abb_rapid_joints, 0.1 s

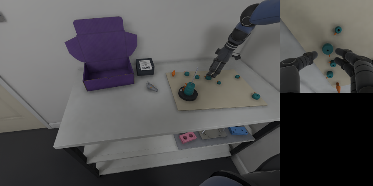R joints -36 122 13 98 -50 25 -22, 715 -629 64, 10 14 -98, -80 60 1, 50, tips 0 -37 177, 15 35 178, -15 35 178. Torso joints 577. Base. Camera 133 -25 593, 67 -14 -73, -21 -98 0
MoveAbsJ [-36.4,121.7,13.2,97.8,-49.5,25.2,-22.0], vmax, fine, tool0;
g_MoveTo 49.8;
Set_thumb [0.0,-37.1,176.6];
Set_index [15.2,35.2,178.0];
Set_middle [-15.2,35.2,177.8];
Set_torso [577.5];
Set_base [0.0,0.0,0.0];

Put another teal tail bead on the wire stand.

MoveAbsJ [-37.5,121.0,13.7,98.0,-49.3,24.2,-22.0], vmax, fine, tool0;
Set_index [15.2,34.5,177.9];
Set_middle [-15.2,35.3,177.7];
Set_torso [576.6];
Set_base [0.0,0.1,0.0];
